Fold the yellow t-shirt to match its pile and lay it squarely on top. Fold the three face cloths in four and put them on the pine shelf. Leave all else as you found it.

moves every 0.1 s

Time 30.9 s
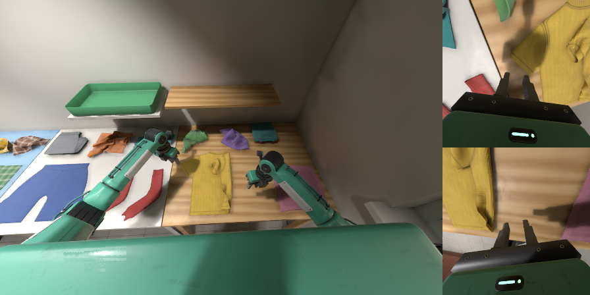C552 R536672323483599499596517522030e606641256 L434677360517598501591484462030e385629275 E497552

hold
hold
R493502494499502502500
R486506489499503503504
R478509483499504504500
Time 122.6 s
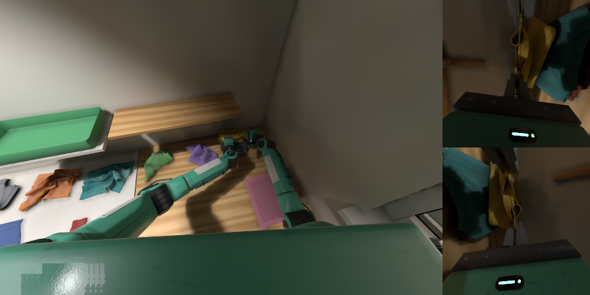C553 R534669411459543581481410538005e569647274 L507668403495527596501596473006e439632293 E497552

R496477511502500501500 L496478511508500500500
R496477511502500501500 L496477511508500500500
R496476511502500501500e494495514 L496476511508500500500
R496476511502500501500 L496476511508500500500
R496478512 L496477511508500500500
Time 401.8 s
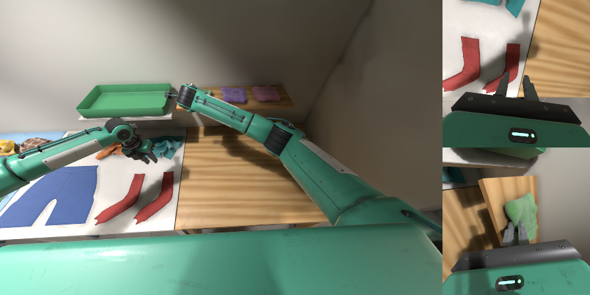C553 R465612414496561579497421561009e549591328 L417647342517598501598483505030e348579271 E497552

hold
R503497500
R504495500
R506494501499500500500
R508494501
R510496500
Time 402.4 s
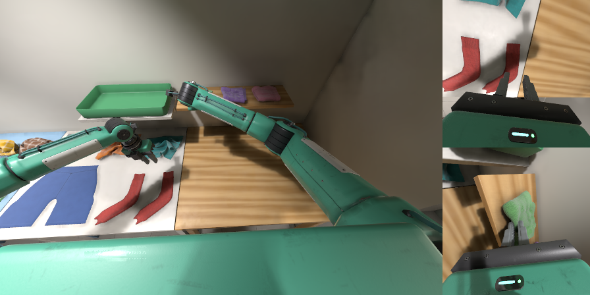C553 R467610415496562578497421562009e550590329 L417647342517598501598483505030e348579271 E497552

R510498499
R510499499
R509500498
R508502498
R506503498
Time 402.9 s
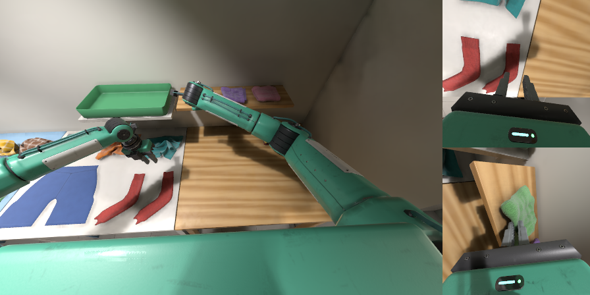C553 R471611415496562578497421562009e555591328 L417647342517598501598483505030e348579271 E497552

R504503498
R502503498e501499500
hold
hold
R502499499
hold
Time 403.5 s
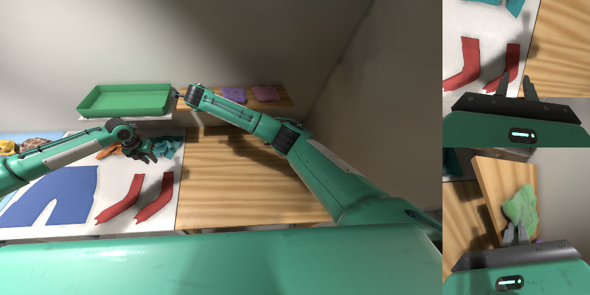C553 R472612415496562579497421562009e556592328 L417647342517598501598483505030e348579271 E497552

hold
R502496500
R502492503
R503487506
R503484508
R503483509500500500500
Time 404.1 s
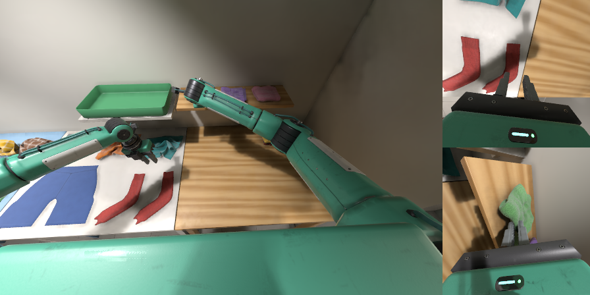C553 R473608418496562578497422562009e555589329 L417647342517598501598483505030e348579271 E497552

R502483509499500500500
R502482509
R502483510499500500500
R502484510
R503484511499500500500
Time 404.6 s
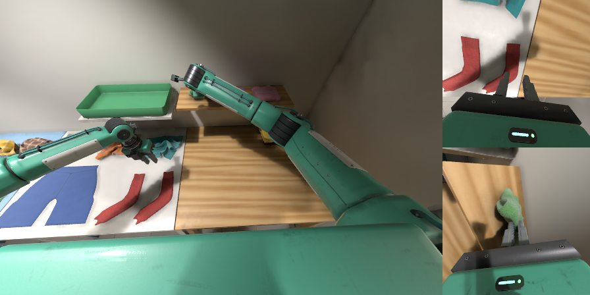C553 R473600423496563577497423563009e552583331 L417647342517598501598483505030e348579271 E497552

R503486512
R502486512499500500500
R501488511
R501489511499500500500
R502492508
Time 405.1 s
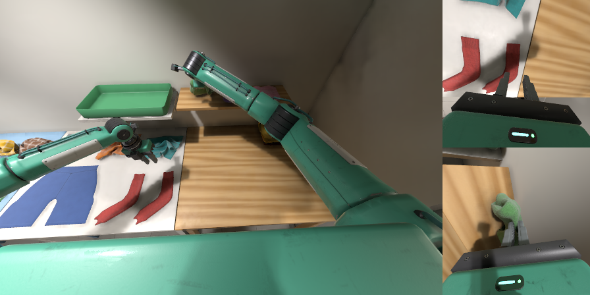C553 R474594430496565576496424565009e548576332 L417647342517598501598483505030e348579271 E497552

R502493505
R502496502
hold
R502499499
hold
hold
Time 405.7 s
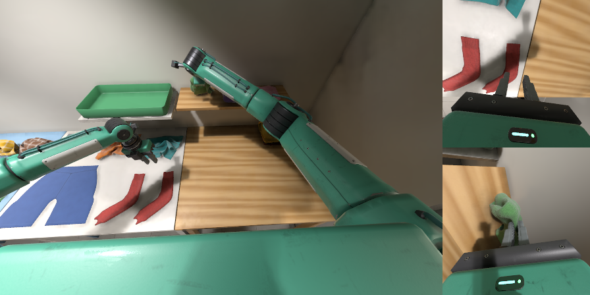C553 R474592432496565576496424565009e546575332 L417647342517598501598483505030e348579271 E497552

R501500496
R502502492
R502505489501500500500
R502507487502500501500
R502508487502500501500
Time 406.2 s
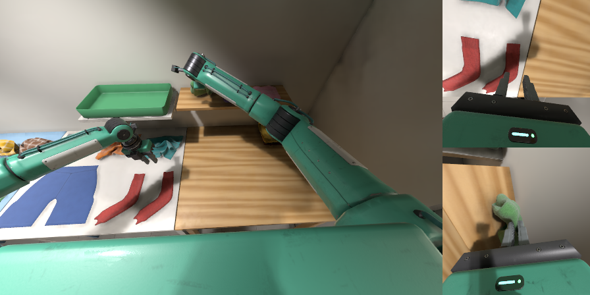C553 R474595428496564577497423564009e549578332 L417647342517598501598483505030e348579271 E497552

R502509487
R501509488501500500500
R501510489501500500500
R501511489501500500500
R501511489501500500500
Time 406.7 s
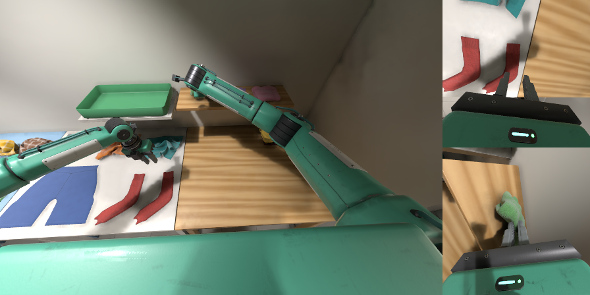C553 R474601423496563578497422562009e553584331 L417647342517598501598483505030e348579271 E497552

R501511490
R500510491501500500500e502504499
R498511491e500505498
R496510491
R495510490
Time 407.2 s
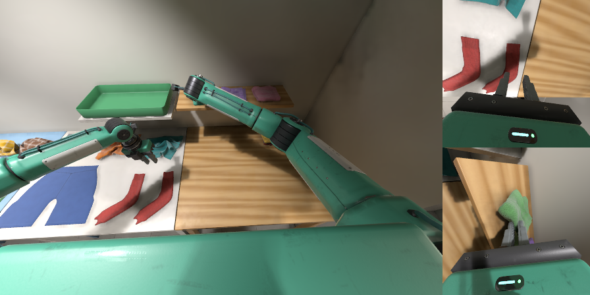C553 R472607418496562578497421562009e554588330 L417647342517598501598483505030e348579271 E497552

R495510490
R495509491
R496508492
R498506494
R499504495
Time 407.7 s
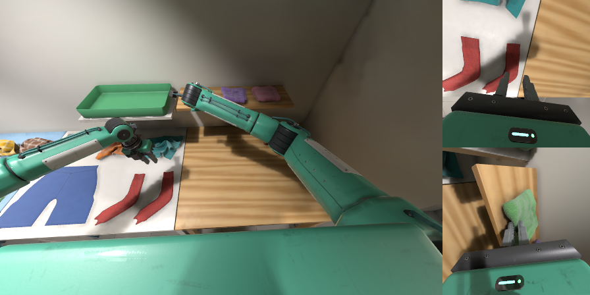C553 R470612415496562579497421562009e553591328 L417647342517598501598483505030e348579271 E497552

hold
R501500498
hold
hold
R502499496501500500500
R502499493502500501500
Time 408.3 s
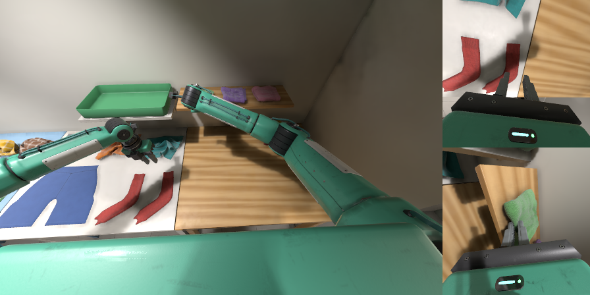C553 R470612414496561579497421561009e554592328 L417647342517598501598483505030e348579271 E497552

R502500489503500501500
R502500486503500500500
R502500485504500500500
R502500486504500500500
R502501487503500500500
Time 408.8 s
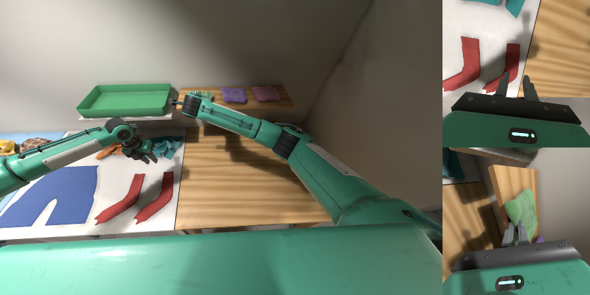C553 R470613407496556583497417556009e557595327 L417647342517598501598483505030e348579271 E497552

R502501488503500500500
R502500490
R502500493502500501500
R501499496
hold
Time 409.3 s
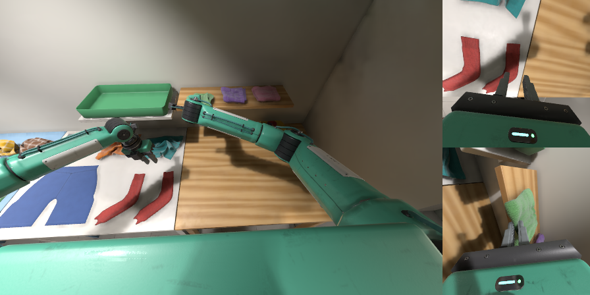C553 R470613404495553585498415553009e559598326 L417647342517598501598483505030e348579271 E497552

hold
hold
R501499498501500500510
R502500497502500500519
R502500497502500500500
R502500497503500500515
